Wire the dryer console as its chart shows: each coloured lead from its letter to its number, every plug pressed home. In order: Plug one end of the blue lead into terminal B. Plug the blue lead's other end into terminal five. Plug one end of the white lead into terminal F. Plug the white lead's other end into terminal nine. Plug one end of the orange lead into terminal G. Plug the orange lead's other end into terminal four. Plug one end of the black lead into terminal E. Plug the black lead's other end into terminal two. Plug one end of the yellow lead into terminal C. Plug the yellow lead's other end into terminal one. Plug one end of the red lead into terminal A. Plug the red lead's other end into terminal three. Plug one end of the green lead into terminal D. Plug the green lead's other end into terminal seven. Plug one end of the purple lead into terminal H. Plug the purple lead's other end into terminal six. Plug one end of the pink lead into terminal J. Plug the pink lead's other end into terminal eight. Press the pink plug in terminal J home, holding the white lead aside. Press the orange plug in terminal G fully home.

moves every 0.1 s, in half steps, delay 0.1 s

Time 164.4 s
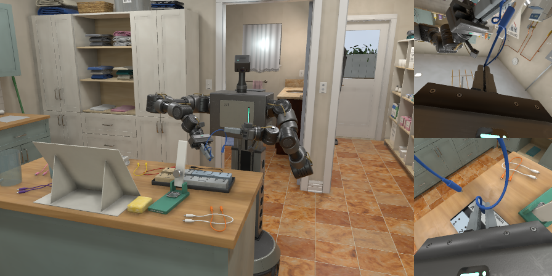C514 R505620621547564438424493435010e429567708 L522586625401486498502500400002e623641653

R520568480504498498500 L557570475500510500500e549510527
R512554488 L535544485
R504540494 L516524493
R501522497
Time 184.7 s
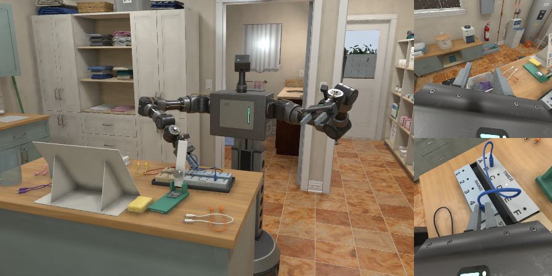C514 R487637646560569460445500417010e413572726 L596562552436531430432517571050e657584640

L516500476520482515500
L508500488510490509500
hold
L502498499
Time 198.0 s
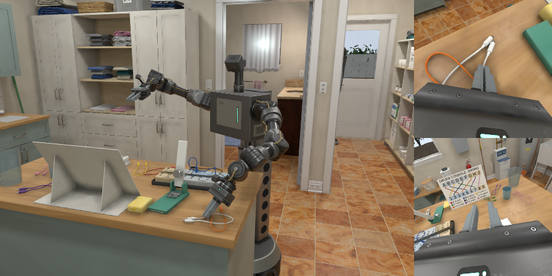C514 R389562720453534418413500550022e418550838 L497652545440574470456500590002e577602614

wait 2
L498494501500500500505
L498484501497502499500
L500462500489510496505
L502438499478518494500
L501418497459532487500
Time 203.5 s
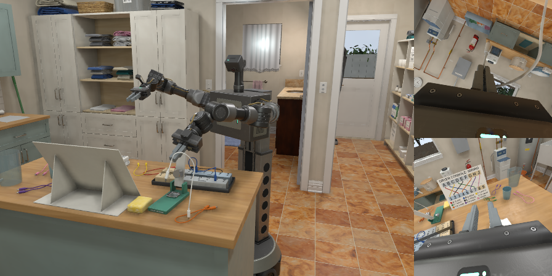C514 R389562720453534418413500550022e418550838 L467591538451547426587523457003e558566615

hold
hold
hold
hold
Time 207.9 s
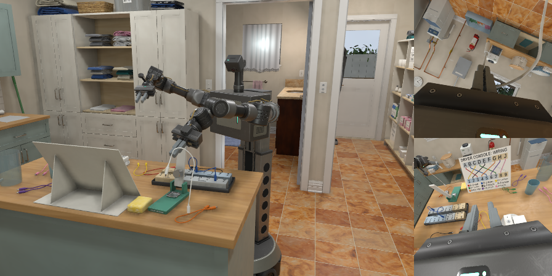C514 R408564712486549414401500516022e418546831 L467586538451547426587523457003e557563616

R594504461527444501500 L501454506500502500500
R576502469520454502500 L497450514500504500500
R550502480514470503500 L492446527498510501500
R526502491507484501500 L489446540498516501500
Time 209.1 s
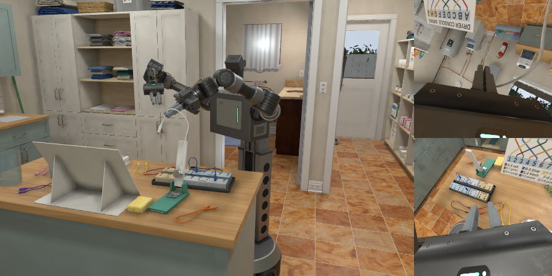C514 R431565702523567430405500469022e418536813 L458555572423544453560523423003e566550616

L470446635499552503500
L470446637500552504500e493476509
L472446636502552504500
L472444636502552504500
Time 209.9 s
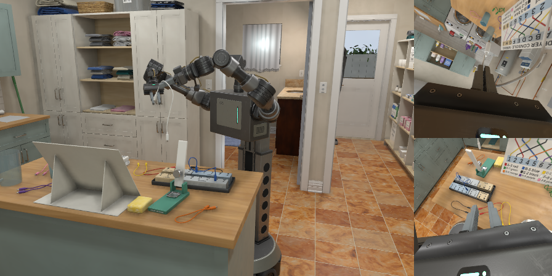C514 R431565702523567429405500469022e418536813 L446532628410539517492524403003e559540622

L479446631502550504500
L481450626502546504500
L484452618502544504500
L486456604502540504500
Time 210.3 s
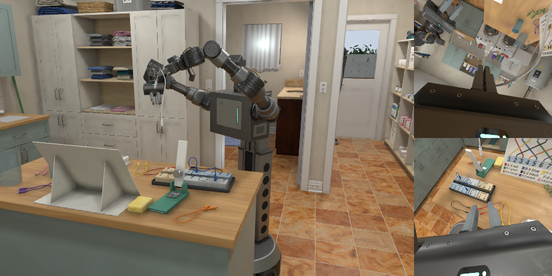C514 R431565702523567429405500469022e418536813 L442521655421537548458524412003e548532631

L487464586502534504500
L491470574503528503500
L492476558503522501500
L496480545501518502500
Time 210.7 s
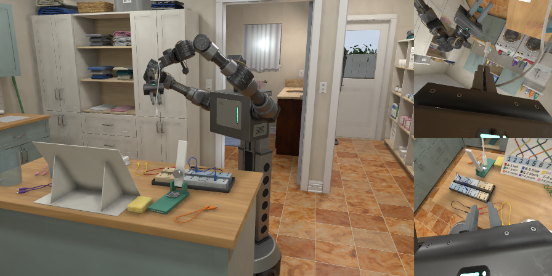C514 R431565702523567429405500469022e418536813 L439513675435535567437524426003e538525643

L498486529501512502500
L499492518500506500500
L500496509
hold
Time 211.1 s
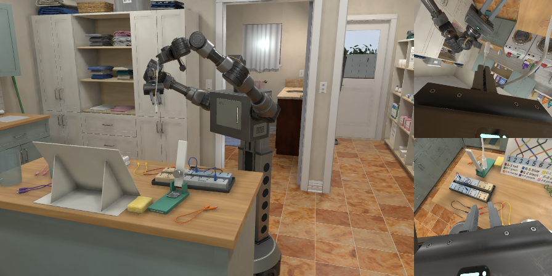C514 R431565702523567429405500469022e418536813 L438510682441534573430524433003e534521649

hold
hold
hold
B500500501
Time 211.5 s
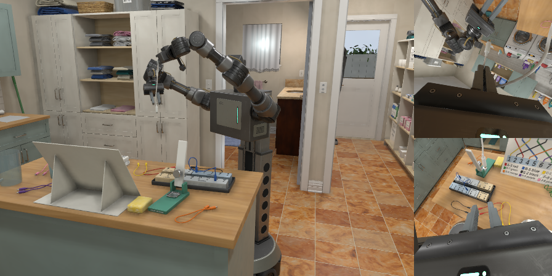C514 R431565702523567429405500469022e418536813 L438509682441534573430524433003e534521650

B500500503
B500500505
B500500507
B500500509
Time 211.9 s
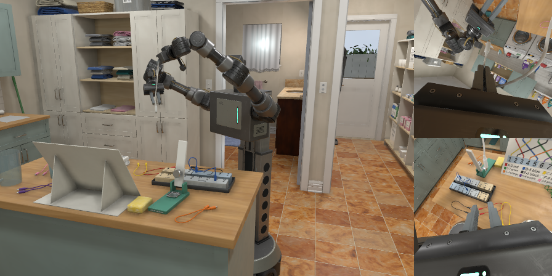C514 R431565701524567430405500468022e418536812 L438509682441534573431524432003e534521650

B500500511
B500500512
B500500513
B500500514
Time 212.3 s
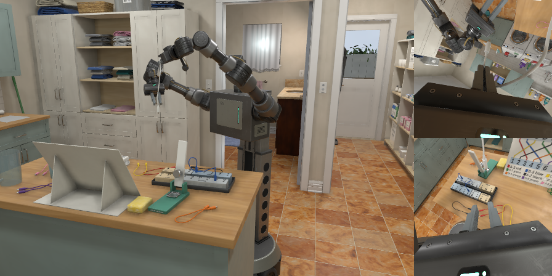C514 R433565697526567430406500465022e416536807 L441509678439534571433524430003e538521649

B500500516
B500500517
B500500517
B500500517
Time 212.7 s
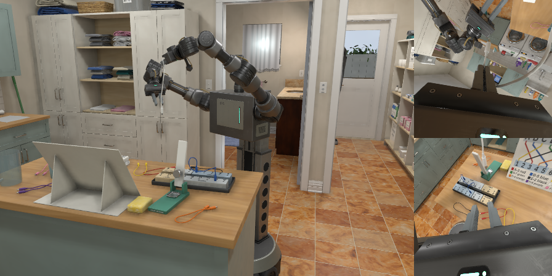C514 R437565692529567432408500461022e415536801 L445509673435534568436524427003e543521648

B500500518
B500500518
B500500517
B500500516
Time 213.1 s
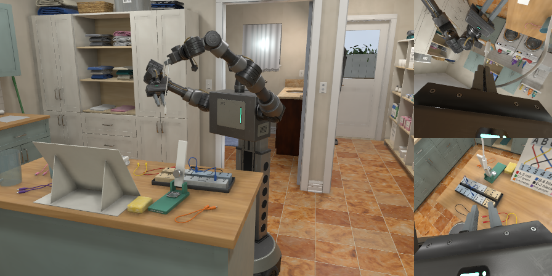C514 R441565685533567433410500456022e413536793 L450509667432534565440524424003e550521647

B500500515
B500500515
B500500514
B500500512
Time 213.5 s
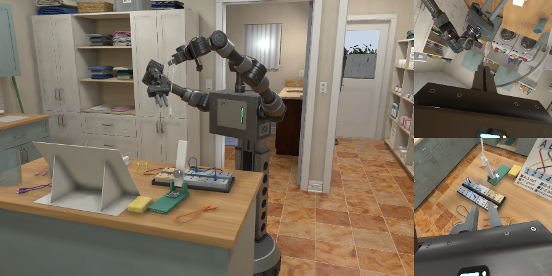C514 R445565680536567435412500452022e412536786 L455509662429534561443524421003e555521647

B500500511
L500500500 B500500509
B500500507
B500500505
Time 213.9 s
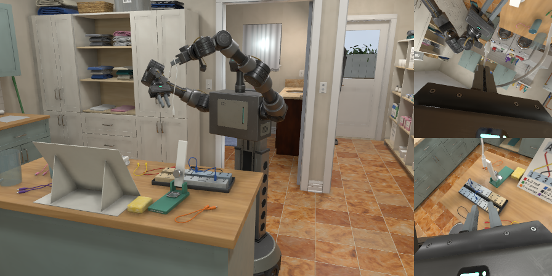C514 R448565676538567436414500449022e411536781 L459509658427534559446524419003e559521647

hold
B500500501
hold
B500500501
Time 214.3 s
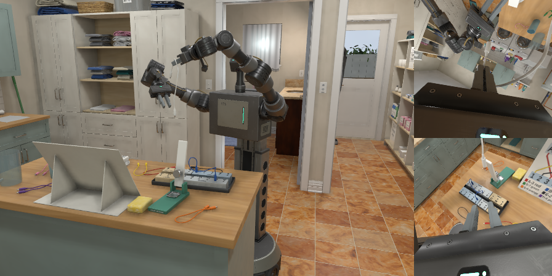C514 R448565675538567436414500448022e411536780 L460509657426534558447524419003e560521647

B500500502
B500500502
B500500503
B500500504
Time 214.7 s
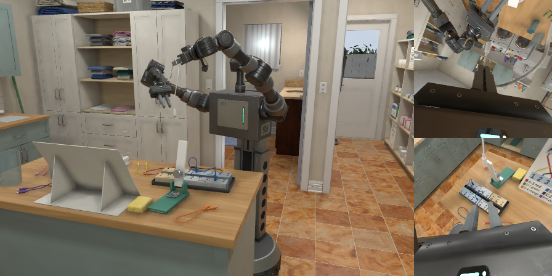C514 R449565675539567437415500448022e411536779 L460509657426534558447524419003e561521647

B500500504
B500500504
B500500505
B500500506
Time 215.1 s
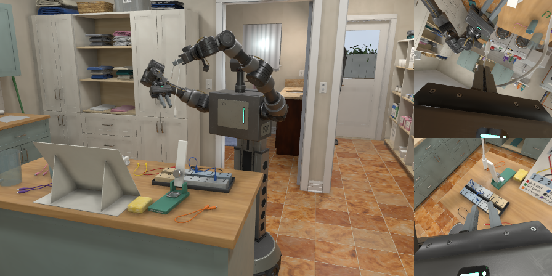C514 R450565673539567437415500447022e411536778 L461509656426534557448524418003e562521647

B500500506
B500500507
B500500507
B500500507
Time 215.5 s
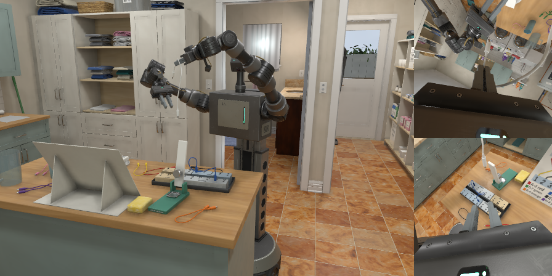C514 R452565671541567438416500446022e411536775 L463509654424534556450524417003e564521647

B500500507
B500500508
B500500509
B500500509
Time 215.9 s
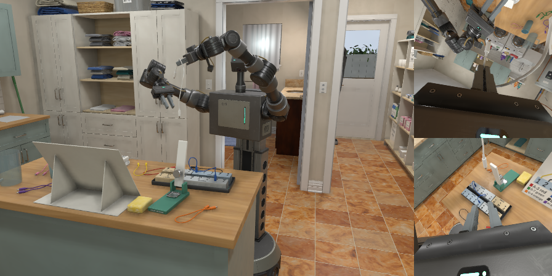C514 R454565669542567439417500444022e411536772 L466509652423534554451524416003e567521647

B500500509
B500500509
B500500509
B500500509
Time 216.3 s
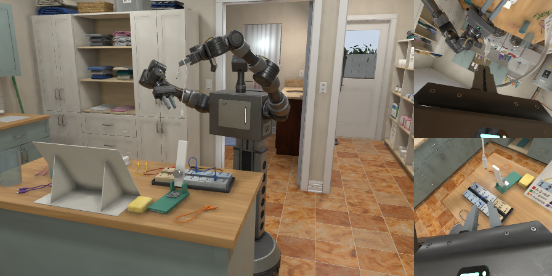C514 R456565666544567440419500441022e411536768 L469509650422534552454524415003e570521648

B500500509
B500500509
B500500509
B500500509
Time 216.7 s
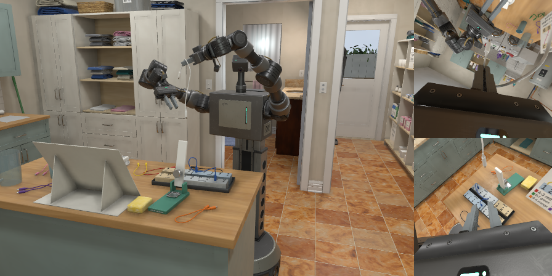C514 R459565664545567441420500439022e411536764 L472509647420534550456524413003e573521648

B500500509
B500500509
B500500508
B500500508
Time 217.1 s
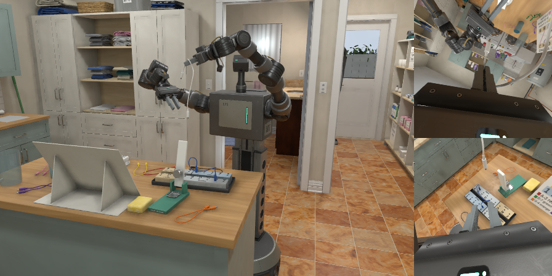C514 R462565661547567442422500437022e411536760 L475509645419534548458524412003e576521649

B500500508
B500500508
B500500507
B500500507
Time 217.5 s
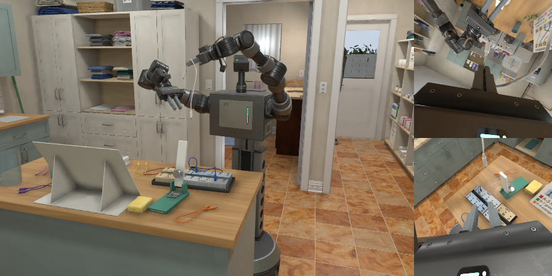C514 R464565659548567443424500435022e411536756 L478509643418534546461524411003e579521649

B500500506
B500500506
B500500505
B500500505
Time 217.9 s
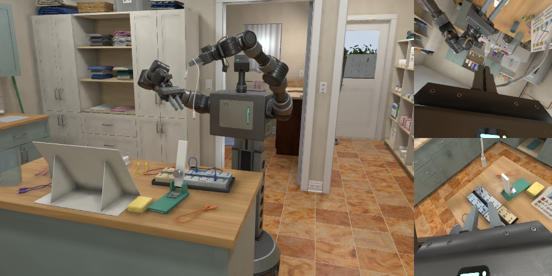C514 R466565657549567444425500434022e411536754 L481509642417534544462524411003e581521649

B500500504
B500500504
B500500503
B500500503
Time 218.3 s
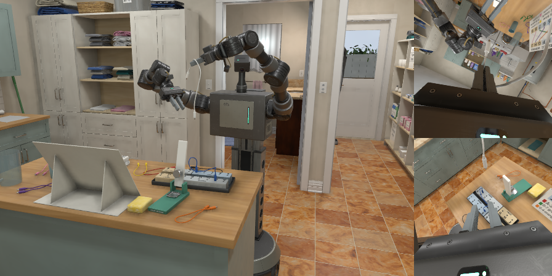C514 R468565656550567445426500433022e411536752 L482509641417534543463524410003e583521650

hold
B500500502
hold
hold
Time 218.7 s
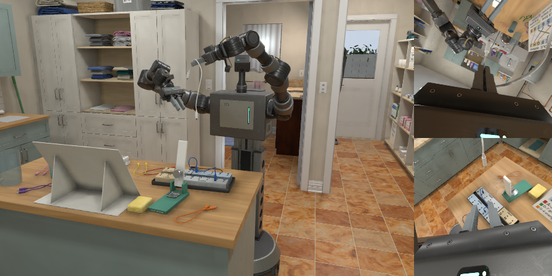C514 R469565655550567445426500433022e411536751 L483509640416534543464524410003e584521650

hold
hold
R500502500500500500532 L500504504499500498500
R500504500 L501510508
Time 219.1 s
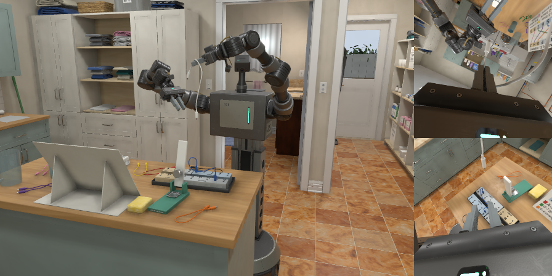C514 R469565655550567445426500432022e411536750 L483509640416534543464524410003e584521650

R501508502 L501516513498500496500
R503512501 L502522514498500495500
R502510499 L501526517497502493500
R500506500 L500528520496502491500
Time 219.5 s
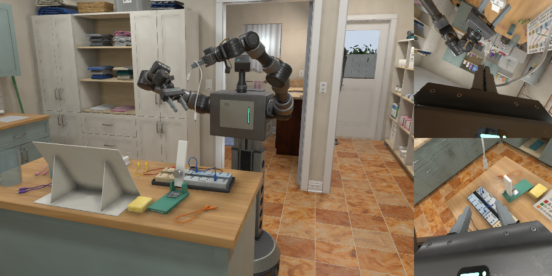C514 R469566655550567445426500432054e411537750 L483513642417537542465524410003e585522648

L500528520496500491500
L500526520495500493500
L502526519495502493500
R502500499 L502524519497502493500
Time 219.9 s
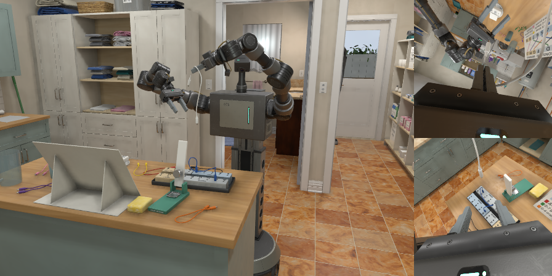C514 R469567655550567445426500432054e411538750 L483518646420543541466523409003e586524647

L502520514498500495500
L500514511
L500508504499500498500
L501502502
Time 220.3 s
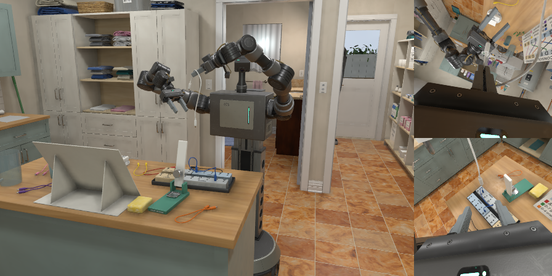C514 R469567655550567445426500432054e411538750 L483523649421547541466523409003e587525646

hold
hold
hold
hold
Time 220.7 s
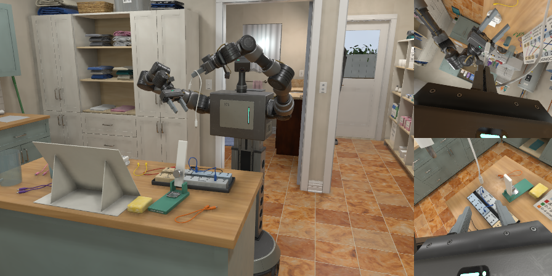C514 R469567655550567445426500432054e411538750 L483523650422547541466523409003e587525646

hold
R502500499
hold
hold
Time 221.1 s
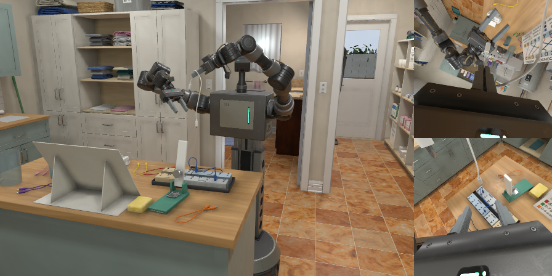C514 R469567655550567445426500432054e411538750 L483523649422547541466523409003e587525646

hold
hold
hold
hold
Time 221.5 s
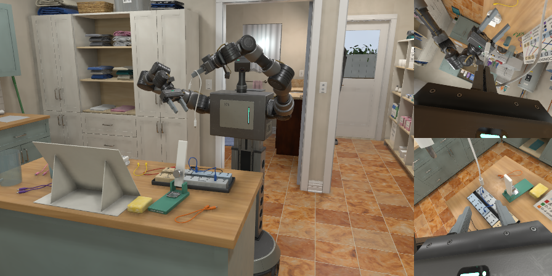C514 R469567655550567445426500432054e411538750 L483523649422547541466523409003e587525646

hold
hold
hold
hold
